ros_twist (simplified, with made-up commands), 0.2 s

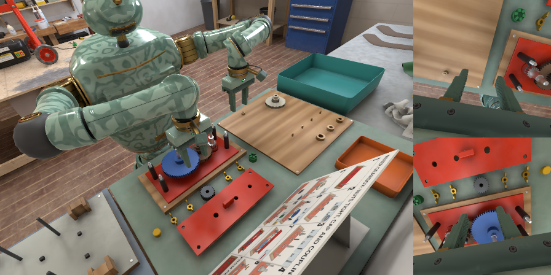R 505 -37 145, 1 0 -100, 0 -100 0, 50. L 407 238 141, -1 0 -100, -1 -100 0, 50. Base. Camera 878 -236 585, -63 41 -66, 63 76 -12

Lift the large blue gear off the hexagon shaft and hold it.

right_twist: {linear: {x: -0.227, y: -0.022, z: -0.007}, angular: {x: 0.00, y: 0.00, z: 0.00}}
right_gripper: {position: 0.050}
left_twist: {linear: {x: 0.000, y: 0.000, z: 0.000}, angular: {x: 0.00, y: 0.00, z: 0.00}}
left_gripper: {position: 0.050}
cmd_vel: {linear: {x: 0.000, y: 0.000}, angular: {z: 0.00}}
